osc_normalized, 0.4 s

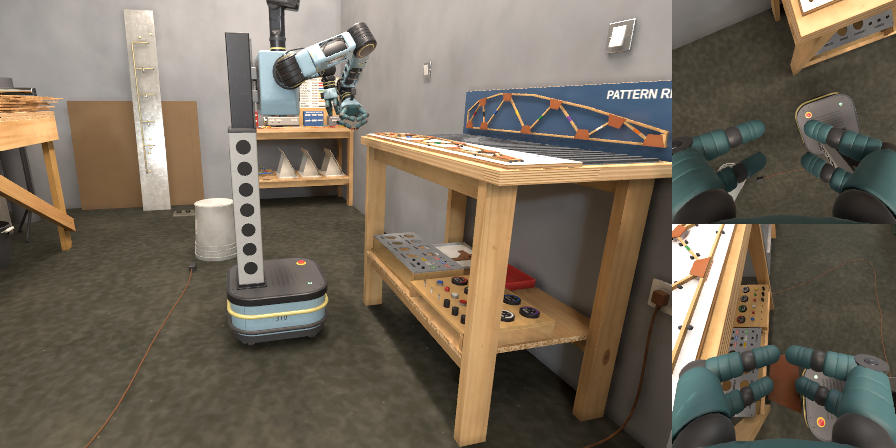R 336 -112 912, 1 -71 -71, -100 0 -1, 4, tips 19 -11 107, 19 9 105, -19 18 109, -19 -18 109. L 334 240 938, 17 -6 -98, -34 -94 0, 33, tips 19 25 109, 19 -24 109, -19 -25 109, -19 25 109. Base. Camera -145 -1761 998, 23 93 -28, 97 -24 0

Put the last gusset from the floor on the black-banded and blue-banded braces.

[0.017, 0.008, -0.005, -0.002, 0.005, 0.000, 0.93, 0.000, 0.000, 0.000, 0.000, 0.000, 0.000, 0.000, 0.000, 0.000, 0.000, 0.000, 0.000, 0.017, 0.008, -0.008, -0.001, 0.004, 0.000, 0.40, 0.000, 0.000, 0.000, 0.000, 0.000, 0.000, 0.000, 0.000, 0.000, 0.000, 0.000, 0.000, 0.534, 0.205, 0.000]
